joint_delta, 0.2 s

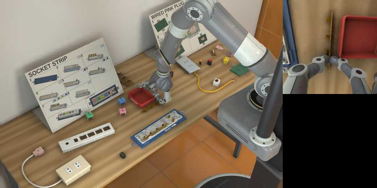R joints -36 44 -18 117 30 22 -20, 521 161 25, 9 1 -100, 99 6 9, 0, tips 0 -12 176, 30 122 159, 0 9 177, -30 122 159. Torso joints 811. Base. Camera -527 1008 1318, 60 -42 -68, -58 -82 0

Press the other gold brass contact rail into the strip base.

Rt500508496i500492506m500488495r500492506
